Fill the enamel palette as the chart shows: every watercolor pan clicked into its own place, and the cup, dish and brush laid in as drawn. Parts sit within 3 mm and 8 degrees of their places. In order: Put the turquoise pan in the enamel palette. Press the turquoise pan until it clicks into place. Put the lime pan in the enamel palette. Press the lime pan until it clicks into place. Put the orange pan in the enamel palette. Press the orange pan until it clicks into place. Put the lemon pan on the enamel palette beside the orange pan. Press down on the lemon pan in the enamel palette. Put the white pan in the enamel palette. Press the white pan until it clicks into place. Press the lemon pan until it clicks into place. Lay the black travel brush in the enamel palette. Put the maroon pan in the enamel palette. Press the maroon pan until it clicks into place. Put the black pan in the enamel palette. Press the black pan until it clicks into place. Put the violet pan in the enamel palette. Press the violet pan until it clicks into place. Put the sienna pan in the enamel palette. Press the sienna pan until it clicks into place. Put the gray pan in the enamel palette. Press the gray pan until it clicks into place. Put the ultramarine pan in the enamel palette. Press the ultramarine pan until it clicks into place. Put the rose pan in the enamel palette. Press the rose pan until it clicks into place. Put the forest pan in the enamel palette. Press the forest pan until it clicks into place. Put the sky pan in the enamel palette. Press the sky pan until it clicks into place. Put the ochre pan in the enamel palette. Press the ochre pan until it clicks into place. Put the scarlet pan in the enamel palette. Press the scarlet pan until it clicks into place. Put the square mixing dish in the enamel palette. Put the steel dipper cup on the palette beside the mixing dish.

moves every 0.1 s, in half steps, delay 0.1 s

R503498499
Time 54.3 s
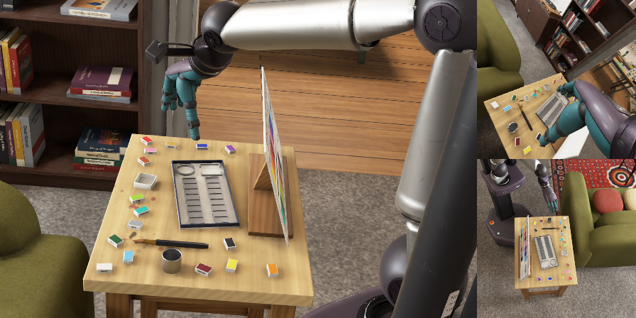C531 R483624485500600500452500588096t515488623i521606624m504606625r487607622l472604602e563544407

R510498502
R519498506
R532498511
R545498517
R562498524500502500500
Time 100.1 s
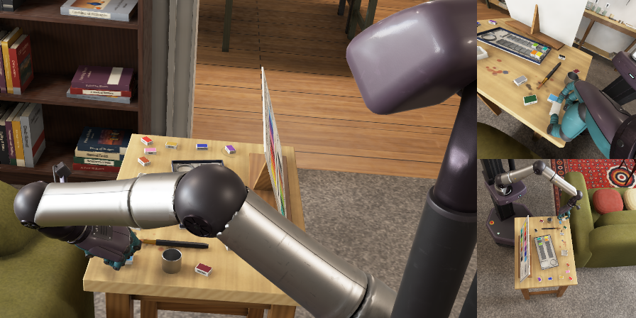C531 R454698477495594534599500514014t517526607i517567608m507544567r491540559l479540554e500616414

R581494629m500500497l500500498e526488563
R583496634t500507497r499501498l500501498
R585496635500498500500
R586498636m500501499r499501499
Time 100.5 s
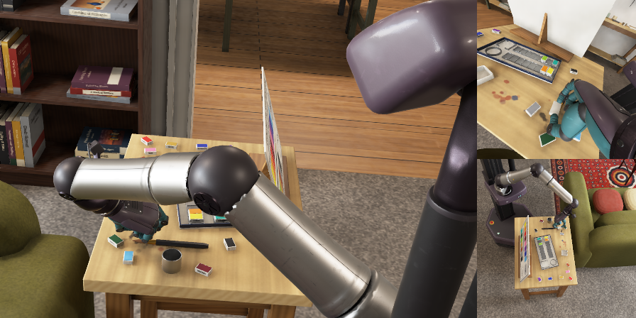C531 R468697500495594534599500513014t518526607i517567608m507544564r490541557l479541551e505613426

R585498635
R585498635m500501499r500502500
R585498635502498501500
R585498635
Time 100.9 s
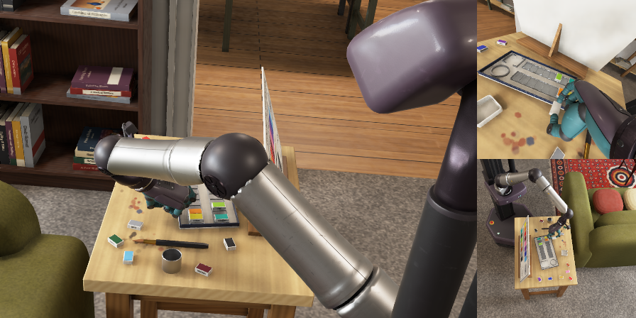C531 R481697522495594534599500514015t518526607i517567608m507545563r490543556l478542551e509615437

R584498632
R580496626
R569498609
R558498589
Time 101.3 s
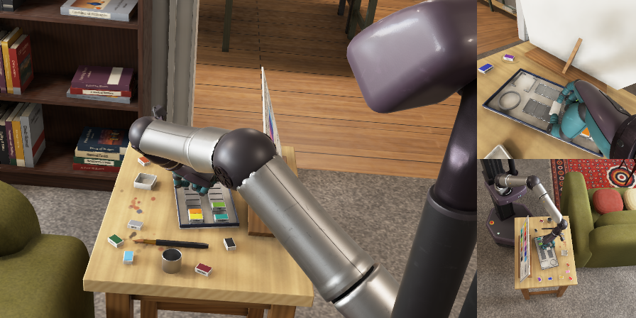C531 R492697540495594534599500515015t518526607i517567608m507545563r490543556l478542551e512619446

R540502560
R525506539
R514508519
R508506508
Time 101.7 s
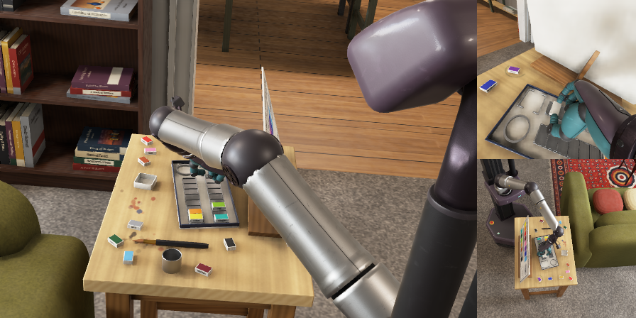C531 R500697553495594534599500515015t518526607i517567608m507545563r490543556l478542551e516624454

hold
hold
R503500499500498500500
hold
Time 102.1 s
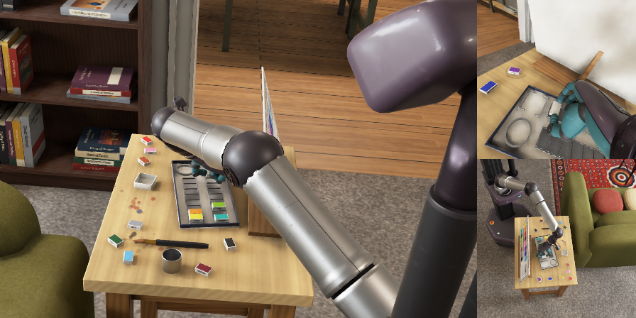C531 R500698553495594534599500515015t518526607i517567608m507545563r490543556l478542551e516624454

hold
hold
R504504500
R505510498
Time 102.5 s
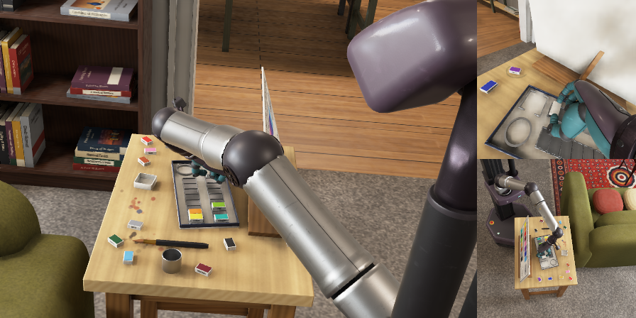C531 R500698553495594534599500516015t518526607i517567608m507545563r490543556l478542551e516624454

R507514499
R504516500t500505498i501494497
R503512499t500502499i500498499
R503510499t500499500i500501500
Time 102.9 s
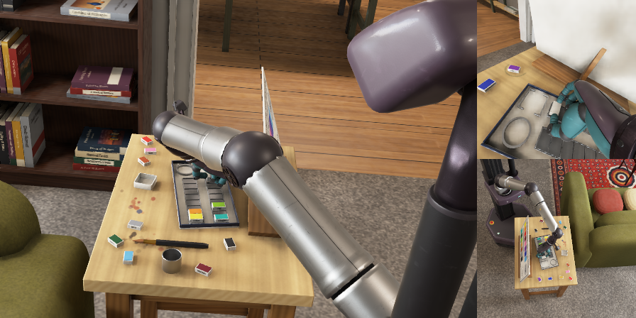C531 R500700553495594534599500516015t518526607i517567608m507545563r490543556l478542551e516625454

Rt500496500i500503500
R503500499t500496501i500503500
R503488499t500497500
R502476501t500506500i500495500m500499512r500497510l501497509
